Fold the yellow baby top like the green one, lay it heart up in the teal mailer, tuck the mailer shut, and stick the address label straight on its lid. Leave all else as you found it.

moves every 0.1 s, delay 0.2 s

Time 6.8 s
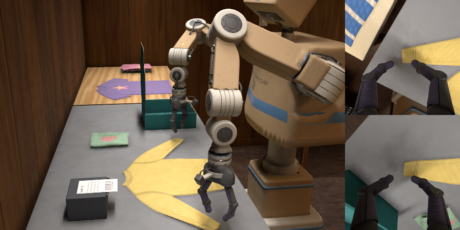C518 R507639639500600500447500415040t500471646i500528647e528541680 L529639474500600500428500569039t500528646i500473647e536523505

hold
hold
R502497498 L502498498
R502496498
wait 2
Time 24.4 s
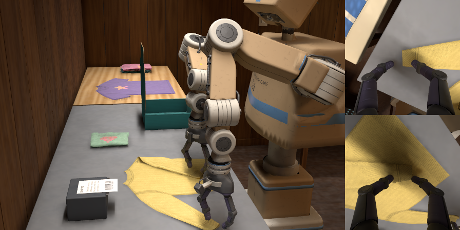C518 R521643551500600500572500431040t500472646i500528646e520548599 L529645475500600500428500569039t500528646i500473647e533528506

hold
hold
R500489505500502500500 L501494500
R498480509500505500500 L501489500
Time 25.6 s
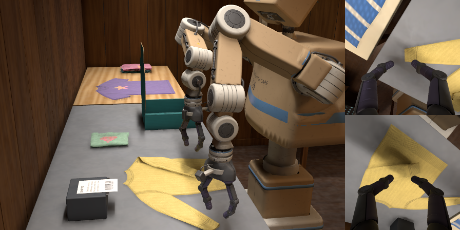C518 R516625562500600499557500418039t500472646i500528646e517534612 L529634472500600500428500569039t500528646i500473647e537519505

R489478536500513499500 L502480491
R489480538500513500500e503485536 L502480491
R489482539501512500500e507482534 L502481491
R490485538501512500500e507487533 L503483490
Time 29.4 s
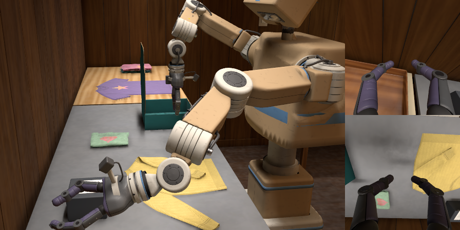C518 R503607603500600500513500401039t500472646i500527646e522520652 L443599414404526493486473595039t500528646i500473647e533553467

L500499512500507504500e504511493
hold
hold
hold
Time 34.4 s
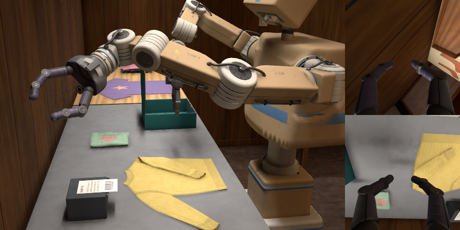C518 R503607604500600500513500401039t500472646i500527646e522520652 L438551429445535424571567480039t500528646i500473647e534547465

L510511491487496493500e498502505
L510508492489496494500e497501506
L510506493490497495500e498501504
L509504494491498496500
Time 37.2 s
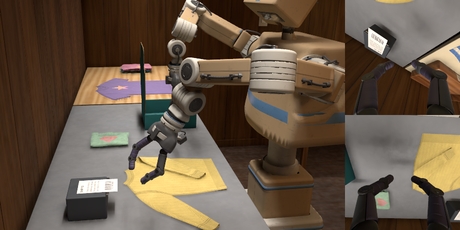C518 R503607604500600500513500401039t500472646i500527646e521520652 L477610478446584495559534427039t500528646i500473647e551536444

L580516497502497473500e509497494
L559508497501497480500e506499496
L538503498500498486500
L518500499
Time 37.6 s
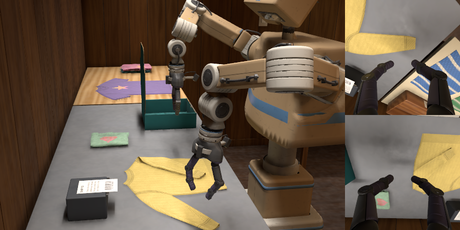C518 R503607604500600500513500401039t500472646i500527646e521520652 L518623477488599500571509430039t500528646i500473647e558534439

hold
L501499501
hold
hold
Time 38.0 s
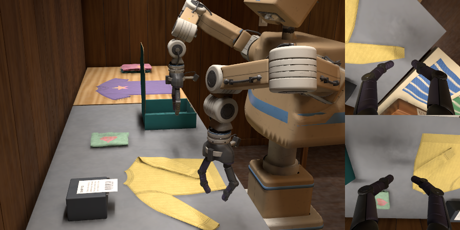C518 R503607604500600500513500401039t500472646i500527646e521520652 L528625476500600500572500431039t500528646i500473647e559534438

hold
hold
L500499500
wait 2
L501502501
L500507501
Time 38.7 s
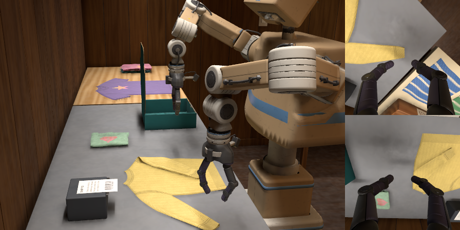C518 R503607604500600500513500401039t500472646i500527646e521520652 L528625476500600500572500431039t500528646i500473647e559534438

L500511501
L500512500
L501514500
L500516500
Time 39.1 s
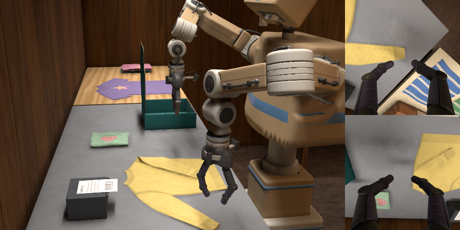C518 R503607604500600500513500401039t500472646i500527646e521520652 L528628476500600500572500431039t500528646i500473647e558536438

L500517500
L500517500
L500516500
L500516500
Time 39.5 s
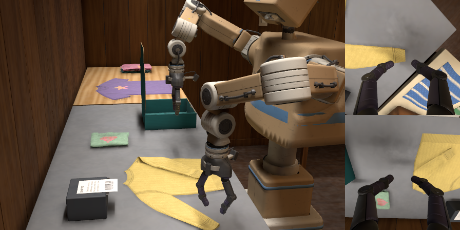C518 R503607604500600500513500401039t500472646i500527646e521520652 L527635476500600500572500431039t500528646i500473647e556541439

L500515500
L500513500500500500500
L500510500
L501508500e497503502
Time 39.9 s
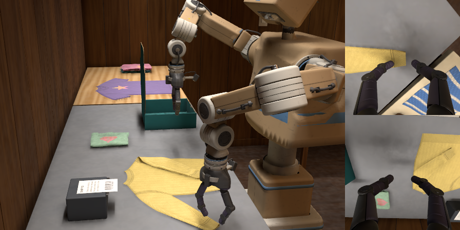C518 R503607604500600500513500401039t500472646i500527646e521520652 L527643476500600500572500431039t500528646i500473647e554545439

L501504501
hold
hold
hold
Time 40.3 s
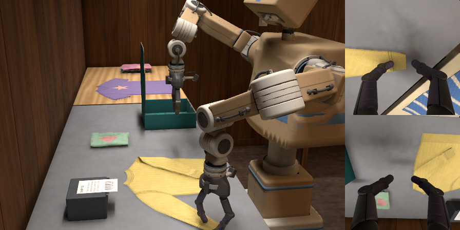C518 R503607603500600500513500401039t500472646i500527646e522520652 L527647475500600500572500431039t500528646i500473647e553547440

L501499500
L501500500
L501501501
L501501501
hold
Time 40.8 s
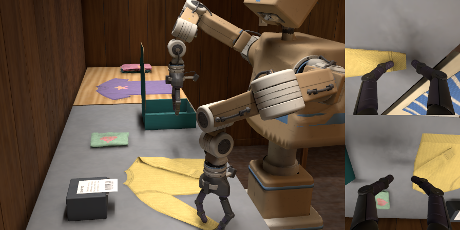C518 R503607604500600500513500401039t500472646i500527646e522520652 L527647475500600500572500431039t500528646i500473647e553547440

L501500500
L501501500
L501502501
hold
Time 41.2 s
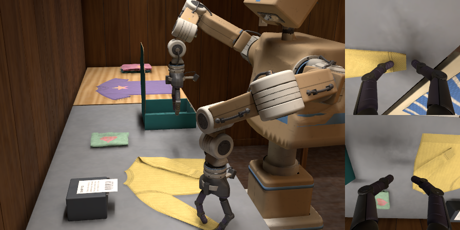C518 R503607604500600500513500401039t500472646i500527646e522520652 L527648476500600500572500431039t500528646i500473647e553548440

hold
Li500498501
hold
hold
L502501500i500497501
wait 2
Lt500495500i500503501
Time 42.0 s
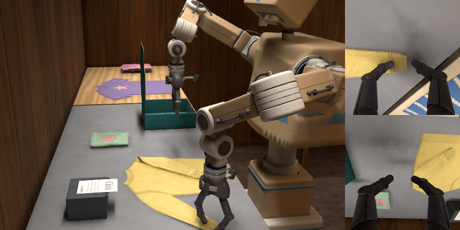C518 R503607604500600500513500401039t500472646i500527646e522520652 L527649476499600500572501431038t500528646i500473646e553548440

Li500504501
hold
Lt500496500i500504500
Lt500496500i500505500
Lt500496500
Lt500496500
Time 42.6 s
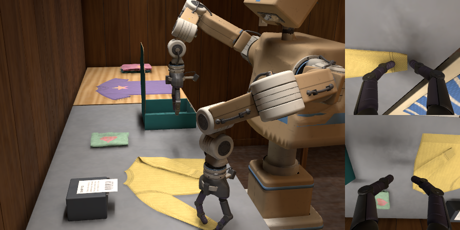C518 R503607604500600500513500401039t500472646i500527646e522520652 L526648476499600501572501431031t500523646i500476646e553548440

Lt500496500i500504500
Lt500496500
Lt500496500
Lt500496500i500503501
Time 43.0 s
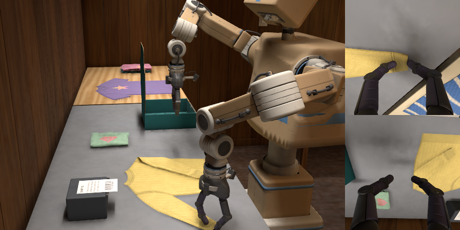C518 R503607604500600500513500401039t500472646i500527646e522520652 L526649476499600500572501431020t500517646i500480646e553548440

L502501499t500496500i500503501
Lt500496500i500503501
Lt500496500i500498500
Lt500496500
Lt500496500
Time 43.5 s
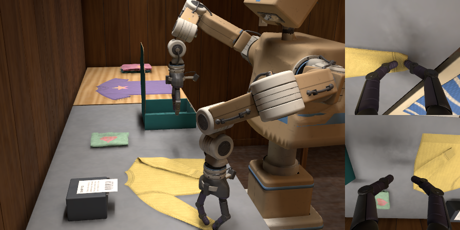C518 R503607604500600500513500401039t500472646i500527646e522520652 L526649476499600500572501431012t500511646i500482646e553548440

L502501500t500496500i500498501
Lt500496500i500498501
Lt500496500
Lt500496500
Lt500496500
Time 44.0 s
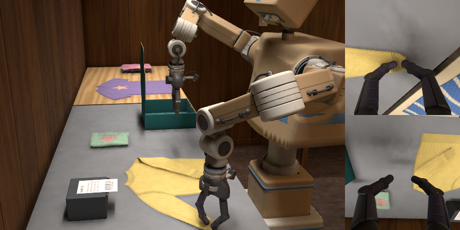C518 R503607604500600500513500401039t500472646i500527646e522520652 L527649476500600500572500431008t500505646i500480645e553548440

Lt500495498i500507499
Lt500486491i500523491
Lt500478485i500536482
Lt500477484i500536480
Li500536480
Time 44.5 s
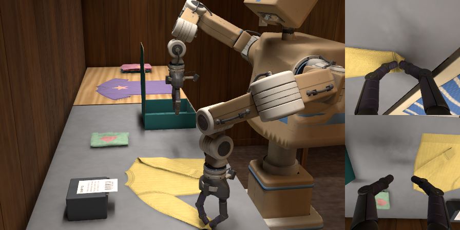C518 R503607604500600500513500401039t500472646i500527646e522520652 L527649476500600500572500431001t500500645i500483645e553548440

L502501500
hold
hold
hold
L502501500
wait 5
L501495501
L502490502499501499500
L502487504499503499500
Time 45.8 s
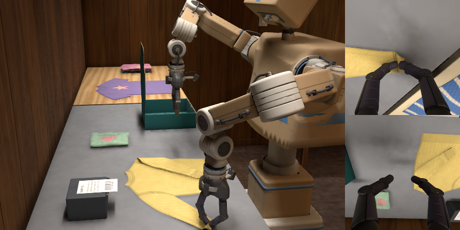C518 R503607604500600500513500401039t500472646i500527646e522520652 L527649476500600500572500431000t500500644i500484644e553548440

L501485506500504500500
L500484508500504500500
L500484510500505500500
L499483512500507500500
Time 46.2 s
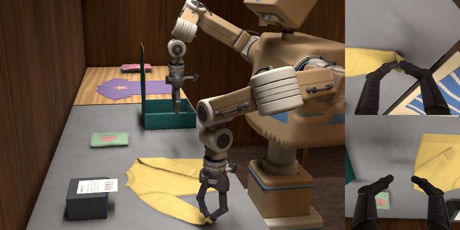C518 R503607604500600500513500401039t500472646i500527646e522520652 L527644477500600500569500428000t500500644i500484645e553546440

L499483513500507500500
L499482514500507500500
L500481515500507499500
L499480516500507500500
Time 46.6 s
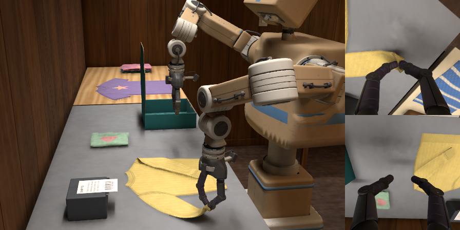C518 R503607604500600500513500401039t500472646i500527646e522520652 L526638482500600500563500422000t500500644i500484645e551541443

L498480517500507500500
L499480518500507500500e492484516
L499481520500507500500e492484516
L498482520500508500500
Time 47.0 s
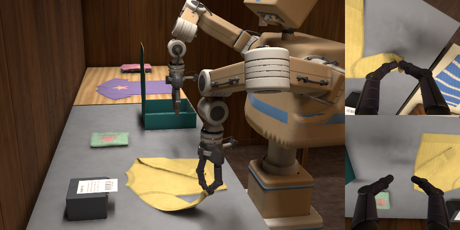C518 R503607604500600500513500401039t500472646i500527646e522520652 L525629489500600500553500415000t500500644i500484644e549536447

L498484521500510500500
L498485524500511500500
L497485526500513500500
L497486527500514500500
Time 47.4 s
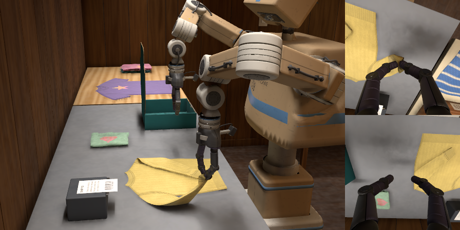C518 R503607604500600500513500401039t500472646i500527646e522520652 L524622498500600499542499409000t500500644i500484644e546530454

L498488527500513500500
L498490528501513500500
L497493529501514500500
L497498528500514500500
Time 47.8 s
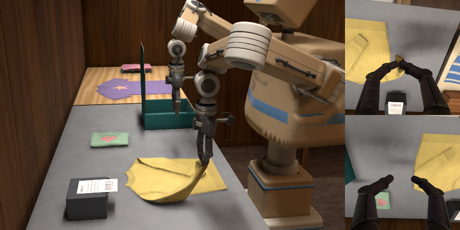C518 R503607604500600500513500401039t500472646i500527646e522520652 L523617510500600499523499403000t500500644i500484644e542526463

L497501528500514500500
L497504527501513500500e491501526
L498507527501512500500
L498510526500513501500
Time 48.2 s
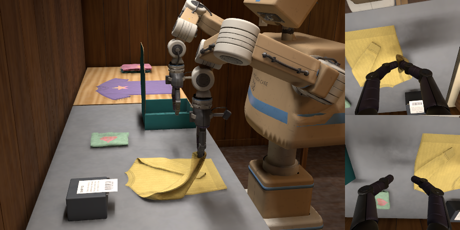C518 R503607604500600500513500401039t500472646i500527646e522520652 L521616522500600499502499400000t500500644i500484644e537525474

L498511525500513501500
L497511524500512500500
L498511522501511500500
L498511520501511501500
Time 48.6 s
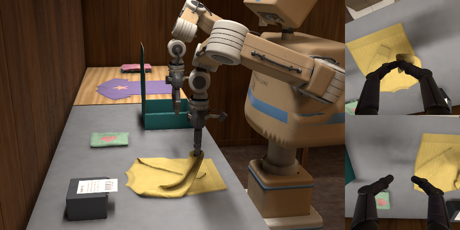C518 R503607604500600500513500401039t500472646i500527646e522520652 L520621534500600499483499401000t500500644i500484644e534527486

L499511518500509501500
L499512518500508500500
L499512517500508500500
L499512515501508501500
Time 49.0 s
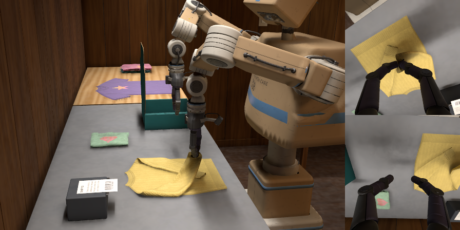C518 R503607604500600500513500401039t500472646i500527646e522520652 L518627543500600499468499405000t500500644i500484644e532531496

L499513514501507501500
L499513513500507500500
L500512512500506500500
L500512511501506501500
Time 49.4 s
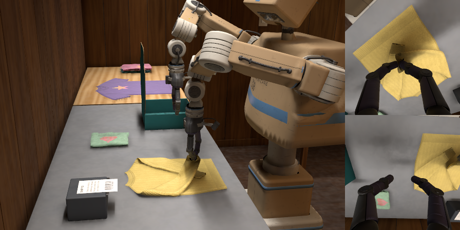C518 R503607604500600500513500401039t500472646i500527646e522520652 L518633549500600499458499409000t500500644i500484644e531536503

L500511509501506501500
L500510508500505500500
L500509507500504500500
L501505504
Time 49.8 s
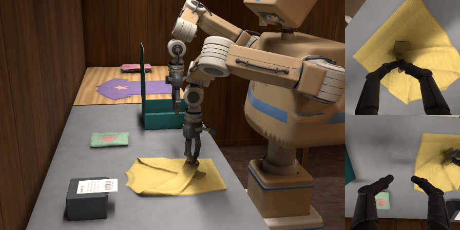C518 R503607604500600500513500401039t500472646i500527646e522520652 L517638554500600499450499414000t500500644i500484644e531540509

hold
hold
L501498499
Li500535481
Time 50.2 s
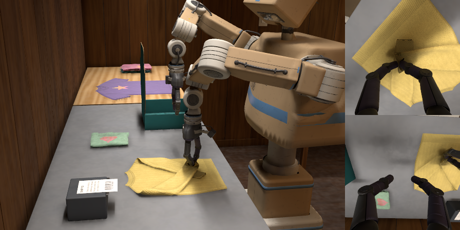C518 R503607604500600500513500401039t500472646i500527646e522520652 L517641556500600499447499415000t500500644i500484644e531542512

L502499500t500488491i500525488
Lt500510500i500505498
L503499501t500524502i500490502
L503500502t500528502i500485503
L503500503i500484503
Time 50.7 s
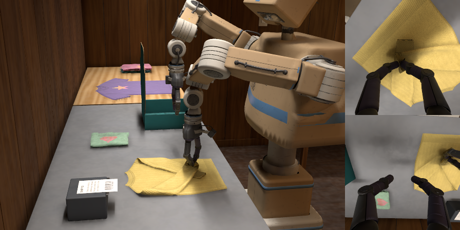C518 R503607604500600500513500401039t500472646i500527646e522520652 L517641556500600499447499415001t500505644i500487644e531542512

L503500503t500509500i500492501
L504500503t500501500i500498500
L503499503e498507499
L503499503e498509499
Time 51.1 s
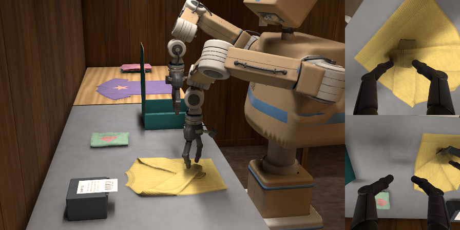C518 R503607604500600500513500401039t500472646i500527646e522520652 L518641558500600499447499415041t500530646i500472647e531542513

L503500502e498507499
L504500502e499505501
L503499502e499505501
L503499502
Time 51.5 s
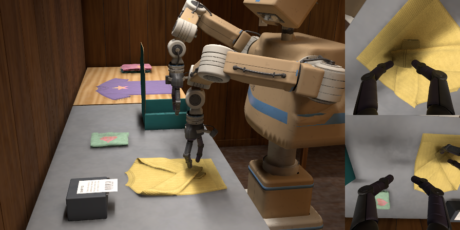C518 R503607604500600500513500401039t500472646i500527646e522520652 L519642559500600500447500415040t500529646i500472647e531545513

L503500501
L501499500501500500500
L501499500
hold
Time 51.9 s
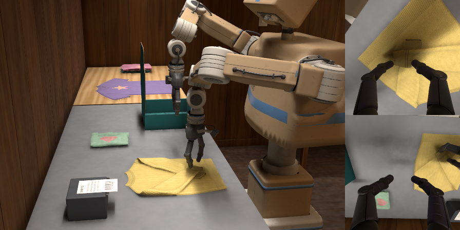C518 R503607604500600500513500401039t500472646i500527646e522520652 L520642560500600499447499415040t500529646i500472647e531547514

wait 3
L501499498
L501499497
hold
hold
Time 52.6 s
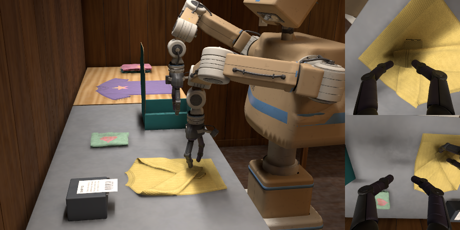C518 R503607604500600500513500401039t500472646i500527646e522520652 L520642560500600500447500415040t500529646i500472647e531547514

hold
L502492499500499500500
L503485498500497500500
L505481497500496500500
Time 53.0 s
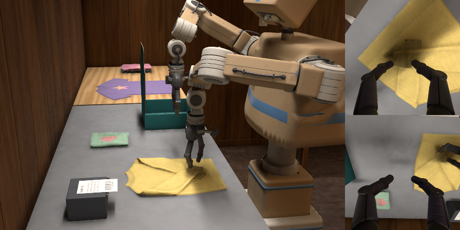C518 R503607604500600500513500401039t500472646i500527646e522520652 L520642560500600500447500415040t500529646i500472647e531547513

L505479496500495500500
L506478494500494500500
L507477492499492500500
L509478490500490500500e502483490
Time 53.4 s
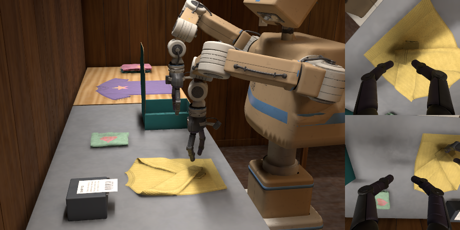C518 R503607604500600500513500401039t500472646i500527646e522520652 L521633559500600500453500412040t500529646i500472647e531542511

L510479488500489500500e503479488
L511481486500489499500e503482486
L511484485500490499500e503485486
L511487485500492500500e504485487
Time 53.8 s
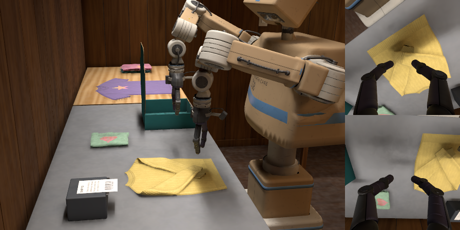C518 R503607604500600499513500401039t500472646i500527646e522520652 L524626555499600500465500406040t500529646i500472647e531535506

L509489488500494500500e503489489
L506494493e501496493
L503497497500499499500e500500498
L501499499e500500501
